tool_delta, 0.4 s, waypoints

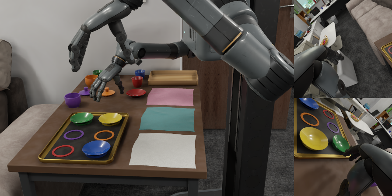R -183 520 1304, -8 100 1, -76 -5 -65, 96, tips 17 -19 118, 30 112 120, 6 113 122, -19 113 118. L -103 196 701, 0 100 0, 100 0 9, 96, tips 17 13 122, 29 -106 123, 6 -107 125, -18 -107 121. Base. Camera 584, -2 38 92, 100 4 0

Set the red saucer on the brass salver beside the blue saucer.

R471352497501499495500t500499500i500500500m500500500r500500500 L500500500500500500500 B500500500
